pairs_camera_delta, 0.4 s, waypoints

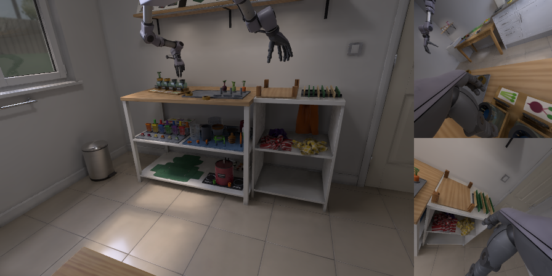R 363 -411 1168, 5 93 37, 80 -27 54, 96, tips 15 -12 123, 26 105 124, 5 106 125, -16 106 122, -40 102 103. L -243 -537 1899, 5 92 38, -32 -34 88, 74, tips 15 -3 125, 25 -91 126, 5 -91 126, -11 -40 66, -27 -37 59. Base. Camera 1206, -6 -93 -37

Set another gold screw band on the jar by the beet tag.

R: position x=+0 y=+0 z=+0 | L: position x=+42 y=+56 z=-67 rotation rx=-2.3 ry=-34.5 rz=-14.2 grip=+1 thumb thumb_x=+0 thumb_y=+0 thumb_z=+0 index index_x=+0 index_y=+0 index_z=+0 middle middle_x=+0 middle_y=+0 middle_z=+0 ring ring_x=+0 ring_y=+0 ring_z=+0 little little_x=+0 little_y=+0 little_z=+0
